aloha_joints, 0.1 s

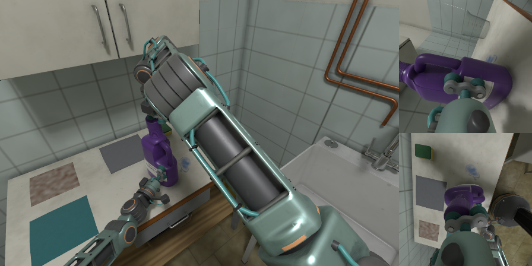R joints 123 -10 -43 55 -66 -47 -72, 692 -285 320, 13 -7 -99, -89 -44 -9, 0. L joints 58 -9 83 46 -21 -5 -22, 645 -257 100, 53 -85 -1, 1 1 -100, 0. Torso joints 758. Camera 120 -51 713, 64 -48 -61, -60 -80 0
[1.020, -0.162, 1.448, 0.805, -0.368, -0.085, -0.384, 0.00, 2.141, -0.166, -0.759, 0.952, -1.145, -0.812, -1.250, 0.00, 0.758]

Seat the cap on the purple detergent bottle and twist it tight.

[1.015, -0.166, 1.449, 0.796, -0.379, -0.095, -0.387, 0.00, 2.104, -0.059, -0.623, 0.801, -1.161, -0.982, -1.188, 0.00, 0.758]
